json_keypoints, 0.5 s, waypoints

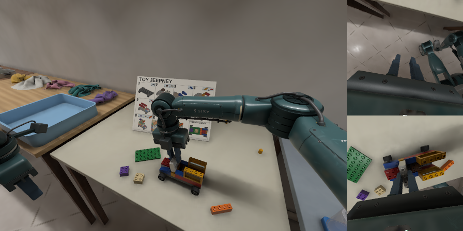R 459 -41 94, -9 -15 -98, -48 -86 18, 14. L 340 326 149, 0 0 -100, -53 -85 0, 26. Base. Camera 119 -7 489, 84 -7 -53, -8 -100 0
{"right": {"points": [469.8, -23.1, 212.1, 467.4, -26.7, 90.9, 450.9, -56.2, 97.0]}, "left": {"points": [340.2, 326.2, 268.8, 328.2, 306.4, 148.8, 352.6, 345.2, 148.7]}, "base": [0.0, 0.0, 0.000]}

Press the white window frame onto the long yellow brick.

{"right": {"points": [470.8, -21.2, 208.5, 465.1, -30.8, 88.6, 455.3, -48.4, 92.2]}}
